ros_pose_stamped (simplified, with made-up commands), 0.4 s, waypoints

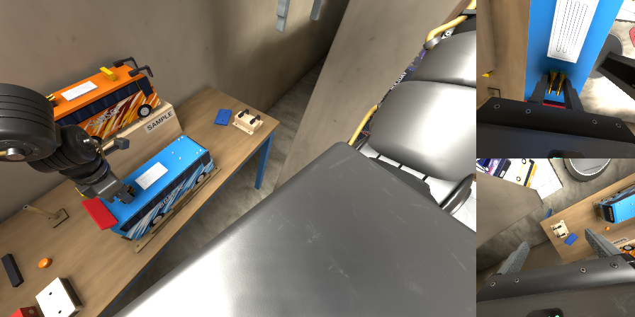R 425 -470 474, 0 0 -100, 0 100 0, 110. L 448 92 174, 0 1 -100, -97 -24 0, 31. Base. Camera 107 -44 630, 45 -34 -83, -61 -79 0
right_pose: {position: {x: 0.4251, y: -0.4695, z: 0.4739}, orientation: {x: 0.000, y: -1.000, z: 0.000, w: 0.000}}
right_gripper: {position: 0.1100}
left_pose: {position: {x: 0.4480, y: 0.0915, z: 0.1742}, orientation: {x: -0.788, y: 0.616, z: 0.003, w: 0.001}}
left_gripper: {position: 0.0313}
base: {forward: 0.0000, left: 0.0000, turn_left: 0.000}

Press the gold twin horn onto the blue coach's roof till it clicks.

right_pose: {position: {x: 0.4251, y: -0.4695, z: 0.4737}, orientation: {x: 0.000, y: -1.000, z: 0.000, w: 0.000}}
left_pose: {position: {x: 0.4481, y: 0.0913, z: 0.1741}, orientation: {x: -0.788, y: 0.616, z: 0.004, w: -0.003}}
left_gripper: {position: 0.0496}
